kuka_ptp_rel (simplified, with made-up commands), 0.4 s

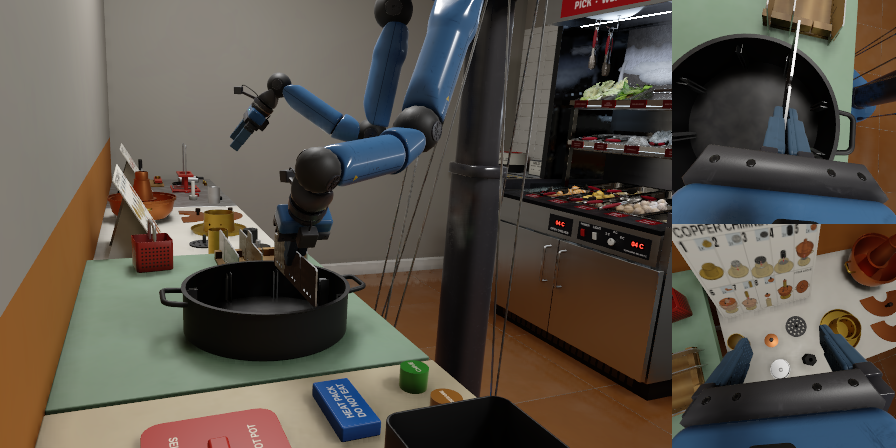R joints 20 1 121 0 -84 160, 523 -376 1106, 58 -21 -79, -6 -97 21, 94. L joints 37 20 65 31 -103 61, 471 370 935, 6 -58 -81, -100 -10 0, 7. Torso joints 845. Base. Camera 656 1339 1210, -26 -94 -21, -97 26 4

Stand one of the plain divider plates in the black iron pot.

R: PTP_REL {A1 0.05, A2 -0.01, A3 0.01, A4 0.04, A5 0.01, A6 -0.03}
L: PTP_REL {A1 -0.01, A2 2.18, A3 -9.94, A4 -0.69, A5 6.54, A6 -3.96}
L: GRIP(0.2)
